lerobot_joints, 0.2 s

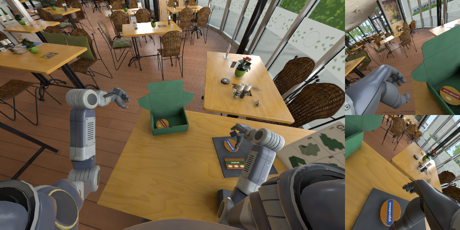R joints 96 3 -60 115 16 -81 -19, 395 -372 105, 0 0 -100, 97 -22 0, 96, tips 15 -12 123, 21 105 125, 3 106 126, -12 107 122, -28 104 102. L joints 39 36 -33 104 30 -85 17, 553 221 248, 16 -27 -95, -99 -7 -15, 28, tips 15 -25 124, 21 -68 125, 4 -69 125, -13 -69 121, -28 -71 109. Torso joints 621. Base. Head -3 52. Camera 108 -4 696, 62 -3 -78, -5 -100 0
{"right_j1.pos": 95.5, "right_j2.pos": 3.1, "right_j3.pos": -60.0, "right_j4.pos": 114.8, "right_j5.pos": 15.8, "right_j6.pos": -81.0, "right_j7.pos": -19.5, "right_grip.pos": 100, "right_thumb_x.pos": 15.2, "right_thumb_y.pos": -12.2, "right_thumb_z.pos": 122.8, "right_index_x.pos": 20.8, "right_index_y.pos": 104.5, "right_index_z.pos": 124.6, "right_middle_x.pos": 3.4, "right_middle_y.pos": 106.2, "right_middle_z.pos": 125.8, "right_ring_x.pos": -12.4, "right_ring_y.pos": 106.9, "right_ring_z.pos": 121.8, "right_little_x.pos": -27.7, "right_little_y.pos": 104.4, "right_little_z.pos": 102.2, "left_j1.pos": 38.6, "left_j2.pos": 35.9, "left_j3.pos": -33.3, "left_j4.pos": 104.4, "left_j5.pos": 30.4, "left_j6.pos": -84.8, "left_j7.pos": 17.3, "left_grip.pos": 29, "left_thumb_x.pos": 14.7, "left_thumb_y.pos": -25.3, "left_thumb_z.pos": 124.4, "left_index_x.pos": 21.5, "left_index_y.pos": -68.5, "left_index_z.pos": 125.0, "left_middle_x.pos": 3.8, "left_middle_y.pos": -68.8, "left_middle_z.pos": 125.2, "left_ring_x.pos": -12.6, "left_ring_y.pos": -69.3, "left_ring_z.pos": 121.4, "left_little_x.pos": -27.7, "left_little_y.pos": -71.0, "left_little_z.pos": 109.0, "t1.pos": 621.3, "forward.pos": 0.0, "left.pos": 0.0, "turn_left.pos": 0.0, "pan.pos": -2.9, "tilt.pos": 51.6}

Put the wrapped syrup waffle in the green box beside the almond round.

{"right_j1.pos": 97.1, "right_j2.pos": -2.0, "right_j3.pos": -58.0, "right_j4.pos": 111.9, "right_j5.pos": 13.9, "right_j6.pos": -76.9, "right_j7.pos": -25.0, "right_grip.pos": 100, "right_thumb_x.pos": 15.0, "right_thumb_y.pos": -11.5, "right_thumb_z.pos": 123.2, "right_index_x.pos": 20.8, "right_index_y.pos": 106.2, "right_index_z.pos": 124.4, "right_middle_x.pos": 3.5, "right_middle_y.pos": 106.4, "right_middle_z.pos": 125.8, "right_ring_x.pos": -12.4, "right_ring_y.pos": 106.9, "right_ring_z.pos": 121.9, "right_little_x.pos": -27.6, "right_little_y.pos": 104.4, "right_little_z.pos": 102.7, "left_j1.pos": 38.6, "left_j2.pos": 35.9, "left_j3.pos": -33.3, "left_j4.pos": 104.4, "left_j5.pos": 30.4, "left_j6.pos": -84.8, "left_j7.pos": 17.3, "left_grip.pos": 30, "left_thumb_x.pos": 14.5, "left_thumb_y.pos": -25.9, "left_thumb_z.pos": 124.4, "left_index_x.pos": 21.5, "left_index_y.pos": -68.4, "left_index_z.pos": 124.9, "left_middle_x.pos": 3.9, "left_middle_y.pos": -68.9, "left_middle_z.pos": 125.1, "left_ring_x.pos": -12.6, "left_ring_y.pos": -69.3, "left_ring_z.pos": 121.3, "left_little_x.pos": -27.7, "left_little_y.pos": -71.2, "left_little_z.pos": 109.0, "t1.pos": 621.2, "forward.pos": 0.0, "left.pos": -0.1, "turn_left.pos": 0.0, "pan.pos": -2.8, "tilt.pos": 51.5}
